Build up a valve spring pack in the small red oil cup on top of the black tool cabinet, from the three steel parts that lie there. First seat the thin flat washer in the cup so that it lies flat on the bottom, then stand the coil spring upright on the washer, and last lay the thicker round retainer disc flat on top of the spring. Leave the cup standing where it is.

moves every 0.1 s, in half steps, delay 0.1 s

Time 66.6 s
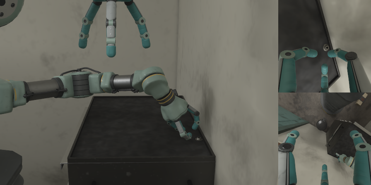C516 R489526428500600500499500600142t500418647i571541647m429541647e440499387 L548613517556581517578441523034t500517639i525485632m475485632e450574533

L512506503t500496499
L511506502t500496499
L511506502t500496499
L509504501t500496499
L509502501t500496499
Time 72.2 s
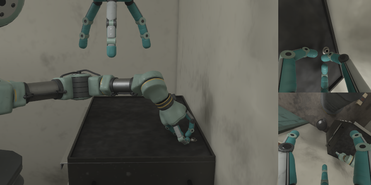C516 R489526428500600500499500600142t500418647i571541647m429541647e440499387 L546617516555582516579443523023t500499635i525486632m475486632e449576534

L509498501
L521498504499500502500
L533500507
L535500508500500504500
L531502508
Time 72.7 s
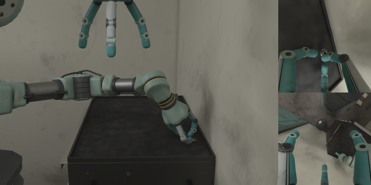C516 R489526428500600500499500600142t500418647i571541647m429541647e440499387 L549617517554582516579443523023t500499635i525486632m475486632e451576532

L523504505
L515506503
L507506500
L503504499
L498502499
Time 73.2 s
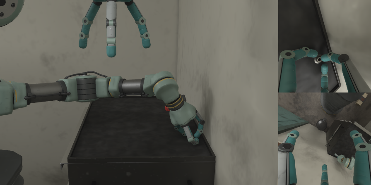C516 R489526428500600500499500600142t500418647i571541647m429541647e440499387 L554619518553583516580445523023t500499635i525486632m475486632e455576527

hold
L497498498
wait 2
L495498497498500503500
L491498496498498506500
L485498493495498511500
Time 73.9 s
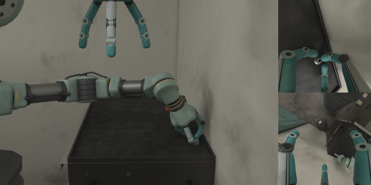C516 R489526427500600500499500600142t500418647i571541647m429541647e440499387 L555620519553584516580445524023t500499635i525486632m475486632e455576527

L478498490496500514500
L472498489495500516500
L465498487496500517500
L463498488496500514500
L461498487497500512500
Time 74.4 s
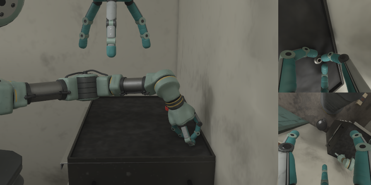C516 R489526428500600500499500600142t500418647i571541647m429541647e440499387 L550620517544589513585454526023t500499635i525486632m475486632e456574527

L464496489
L468496491500500504500
L477496492
L484496492499500502500
hold
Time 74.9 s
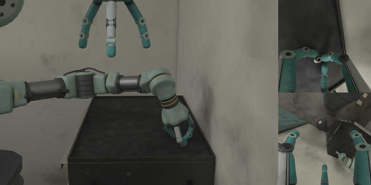C516 R489526428500600500499500600142t500418647i571541647m429541647e440499387 L543620515539591512587459526023t500499635i525486632m475486632e453573530

L495498497
hold
hold
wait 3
L497492498t500510499i491505500m510506500
L497488498t500524498i498501501m504503501
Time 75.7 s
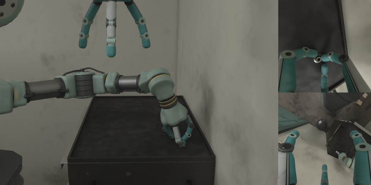C516 R489526427500600500499500600142t500418647i571541647m429541647e440499387 L542620515539591511588460527023t500499635i525486632m475486632e453573530

L497482498t500521498m502501500
L497478498501500503500t500517499i502499500m498498500
L496472500497500515500m498498500
L494468498492500531500t500504500
L488470497488500540500
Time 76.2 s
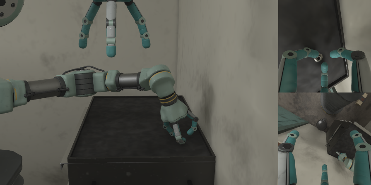C516 R489526428500600500499500600142t500418647i571541647m429541647e440499387 L542618515537592511588462527034t500525633i522487633m479487633e453571530

L483478496486500543500
L482488498487500542500
L484494499488500537500
L488496497493500526500
L491496496495500516500
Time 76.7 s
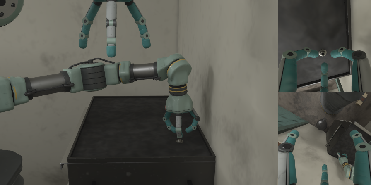C516 R489526427500600500499500600142t500418647i571541647m429541647e440499387 L539614515507600502595492529036t500526633i522487633m478487633e464562515

hold
L494498498
hold
L495498497
hold
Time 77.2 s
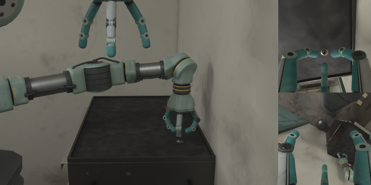C516 R489526428500600500499500600142t500418647i571541647m429541647e440499387 L539614515500600500596500529036t500526633i522487633m478487633e468561508

hold
hold
hold
hold
L491498496
hold
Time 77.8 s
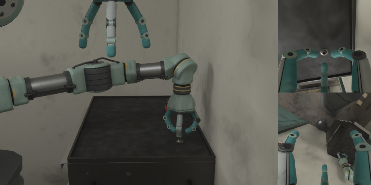C516 R489526428500600500499500600142t500418647i571541647m429541647e440499387 L539615515500600500596500529036t500526633i522487633m478487633e468561508

L491498496
hold
hold
hold
L493512496
L493528493501500503500
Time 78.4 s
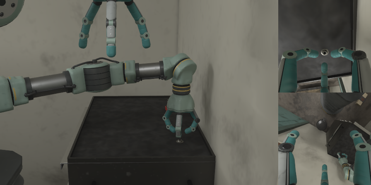C516 R489526428500600500499500600142t500418647i571541647m429541647e440499387 L538615515500600500596500529036t500526633i522487633m478487633e467561509

L493538493
L494534494
L493522496
L492512497
L492506497
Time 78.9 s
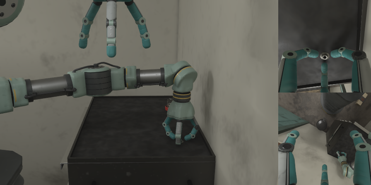C516 R489526428500600500499500600142t500418647i571541647m429541647e440499387 L538621514499600500596501529036t500526633i522487633m478487633e468565508

hold
L495500497
Lm499500500
hold
Lt500495500i496502500m503502500
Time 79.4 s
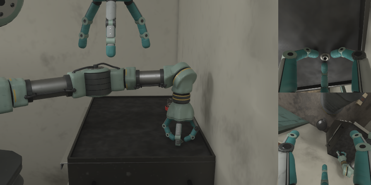C516 R488526427500600500499500600142t500418647i571541647m429541647e440499387 L538622514499600500596501529035t500526633i522487633m478487632e467565509

L495500497m504502500
L495502497i496502500m504502500
Lt500497500i496502500m504502500
Li496502500m504502500
Lt500497500i496502500m504502500
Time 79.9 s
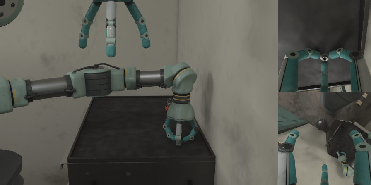C516 R489526427500600500499500600142t500418647i571541647m429541647e440499387 L538622514499600500596501529026t500521632i518489632m482489632e468565509

Lt500497501i496502501m504502501
Lt500497501i496502501m503502501
Lt500500499i498501499m501501499
Lt500498497i496503496m504503496
hold
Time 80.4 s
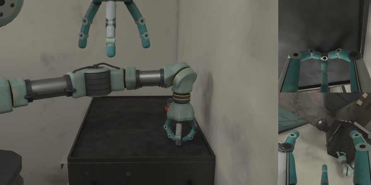C516 R488526427500600500499500600142t500418647i571541647m429541647e440499387 L538622514499600500596500529019t500519633i515491633m485491633e468565509

Lt500498499m504502498
L494498498i496502498
L494492498500498496500
L494480498503496492500
L492460505505490484500
L490438515507488478500
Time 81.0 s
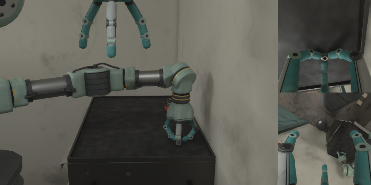C516 R489526427500600500499500600142t500418647i571541647m429541647e440499387 L538622515501600501595499530019t500519632i515492632m485492632e466565511

L486424543509486475500
L487418572510486473500
L486426600510484473500
L487438616510484473500
L485454626512484474500
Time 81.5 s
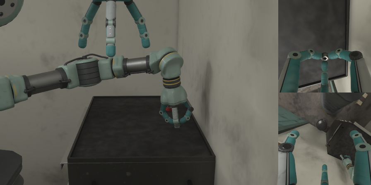C516 R488526428500600500499500600142t500418647i571541647m429541647e440499387 L537608525518598508590480538019t500519632i515492632m485492632e456560526

L487462632513484475500
L486470633513484475500
L486476633515484474500
L486484633515486474500
L486490633516486475500
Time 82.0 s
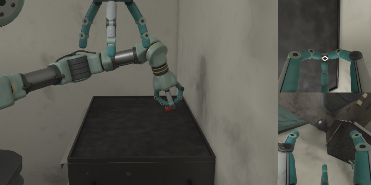C516 R489526428500600500499500600142t500418647i571541647m429541647e440499387 L535600554534592519580461546019t500519632i515492632m485492632e446560537

L487494634517486473500
L486498633520484472500
L488502623520484472500
L487504608519484474500
L490506582516486479500
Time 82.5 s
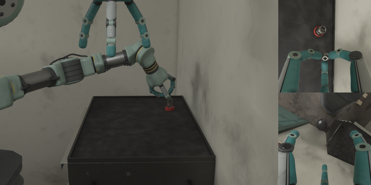C516 R489526428500600500499500600142t500418647i571541647m429541647e440499387 L534599583548581535565441548019t500519632i515492632m485492632e438564543

L491508558513488484500
L494506534509490489500
L495502518
hold
L496498500
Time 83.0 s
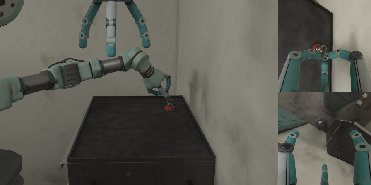C516 R489526428500600500499500600142t500418647i571541647m429541647e440499387 L533601597553572545554430547019t500519632i515492632m485492632e436568545

L497496498503500499500
hold
hold
hold
hold
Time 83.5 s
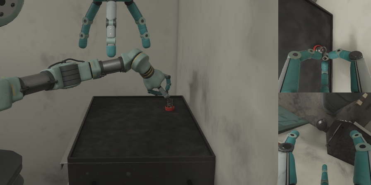C516 R489526428500600500499500600142t500418647i571541647m429541647e440499387 L533601598553571546554430547019t500519632i515492632m485492632e436568545

Li497502498m504501497
L498496496
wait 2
L498494496
hold
L498494496
L498496496
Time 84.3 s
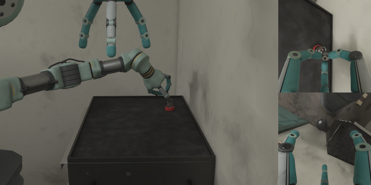C516 R489526428500600500499500600142t500418647i571541647m429541647e440499387 L533601598553571546554430547020t500519632i515492632m485491632e436568545

L506500502
L512506508
L519512512
L517516511
L513516509
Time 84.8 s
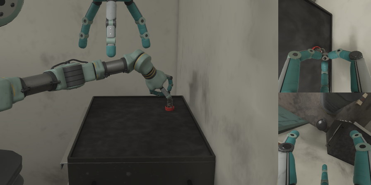C516 R489526428500600500499500600142t500418647i571541647m429541647e440499387 L536603599553571546554430547020t500519632i515492632m485491632e440568542

L507514504
L502510501
L499508497
hold
hold
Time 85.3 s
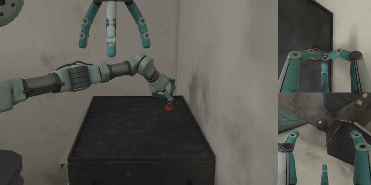C516 R489526428500600500499500600142t500418647i571541647m429541647e440499387 L538607601553571546554430547020t500519632i515492632m485491632e446569537

hold
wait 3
L493496493
hold
hold
L492494495
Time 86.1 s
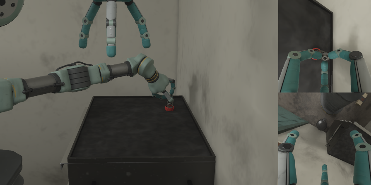C516 R489526428500600500499500600142t500418647i571541647m429541647e440499387 L538607601553571546554430547020t500519632i515492632m485491632e445569537

Lt500497498m503502499
hold
L494496494
L493498496
L493500496
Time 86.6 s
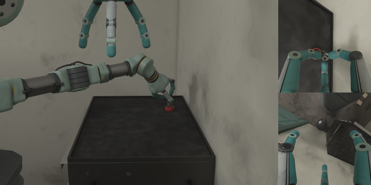C516 R489526428500600500499500600142t500418647i571541647m429541647e440499387 L538607601553571546554430547019t500519632i515491632m485491632e445569538

L492502497
hold
L495500497
hold
L496498495
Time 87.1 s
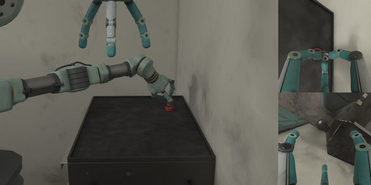C516 R489526427500600500499500600142t500418647i571541647m429541647e440499387 L538607601553571546554430547019t500519632i514492632m485492632e445570538

hold
hold
Lt500498498i498501499m503501498
Lt500499500i499500500m501500500
Lt500501500i501500500m499500500
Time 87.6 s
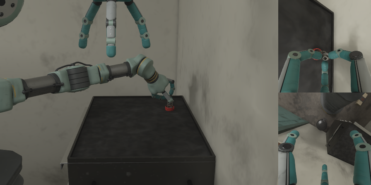C516 R489526428500600500499500600142t500418647i571541647m429541647e440499387 L538607601553571546554430547020t500520632i515492632m485492632e445570538

Lt500502500i502499500m498499500
Lt500504500i503498500m496498500
Lt500507500i507495500m492495500
Lt500509500i510494500m490494500
Lt500507501i509495501
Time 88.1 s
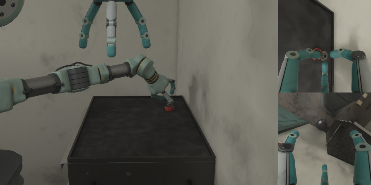C516 R489526428500600500499500600142t500418647i571541647m429541647e440499387 L538608601553571546554430547032t500526632i519489631m479489632e445570538

Lt500504500
Lm498498501
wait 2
L494494494
L494492494
L493488493
L489480491
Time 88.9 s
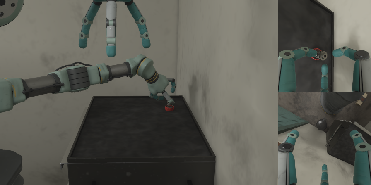C516 R489526428500600500499500600142t500418647i571541647m429541647e440499387 L538607601553571546554430547046t500531632i527485632m473485633e445570538

L486474489
L484470485
L482472484
L485478486
hold
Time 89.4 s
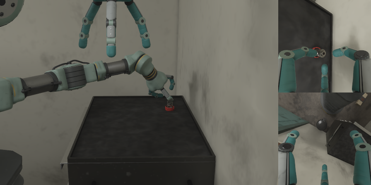C516 R489526428500600500499500600142t500418647i571541647m429541647e440499387 L536603599553571546554429546046t500531632i527485632m473485633e441568542

hold
hold
hold
hold
L497496498
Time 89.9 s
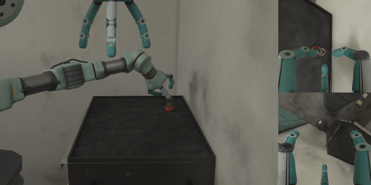C516 R489526428500600500499500600142t500418647i571541647m429541647e440499387 L535602599553571546554430547046t500531632i527485632m473485633e439568542

hold
hold
hold
L489482491
L479466481
L463446469
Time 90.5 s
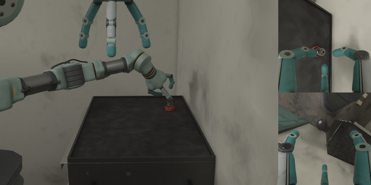C516 R489526428500600500499500600142t500418647i571541647m429541647e440499387 L535602599553571546554430547046t500531632i527485632m473485633e439568542

L450434456
L438430446
L434432441
L438444446
L450458456
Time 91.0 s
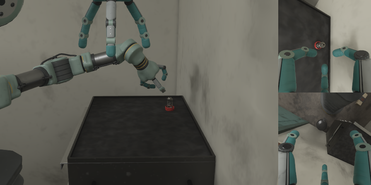C516 R488526428500600500499500600142t500418647i571541647m429541647e440499387 L525590590553571547553429546046t500531632i527485632m473485633e426564550

L470476473
L485488486497500501500
hold
hold
hold
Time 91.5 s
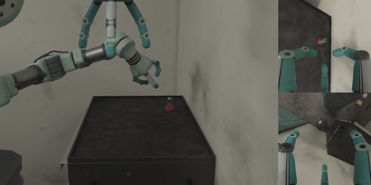C516 R489526428500600500499500600142t500418647i571541647m429541647e440499387 L519585585553571546554430547046t500531632i527485632m473485633e420563553

hold
hold
hold
L498494499
hold
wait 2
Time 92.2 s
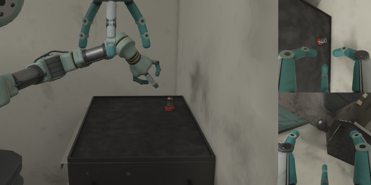C516 R489526428500600500499500600142t500418647i571541647m429541647e440499387 L519585585553571546554430547046t500531632i527485632m473485633e420563553

L498496496
hold
hold
hold
hold
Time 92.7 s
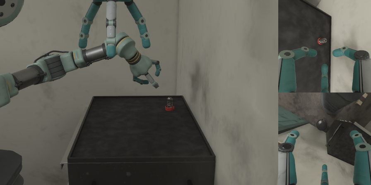C516 R489526428500600500499500600142t500418647i571541647m429541647e440499387 L519585585553571546554430547046t500531632i527485632m473485633e420563553

hold
hold
hold
hold
hold
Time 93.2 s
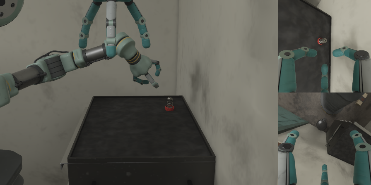C516 R489526428500600500499500600142t500418647i571541647m429541647e440499387 L519585585553571546554430547046t500531632i527485632m473485633e420563553

done
